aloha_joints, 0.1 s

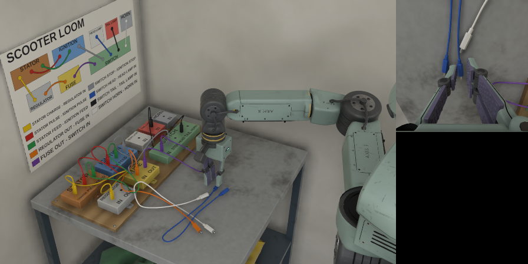R joints 67 106 -86 105 -75 91 -59, 695 -117 40, 0 -3 -100, 99 12 0, 17. Torso joints 579. Base. Camera 67 708 892, 53 -64 -56, -77 -64 -1
[1.174, 1.846, -1.500, 1.836, -1.315, 1.586, -1.024, 0.14, 0.579, 0.000, 0.000, 0.000]

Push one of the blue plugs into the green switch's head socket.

[1.180, 1.828, -1.509, 1.873, -1.336, 1.572, -1.075, 0.14, 0.579, 0.000, 0.000, 0.000]
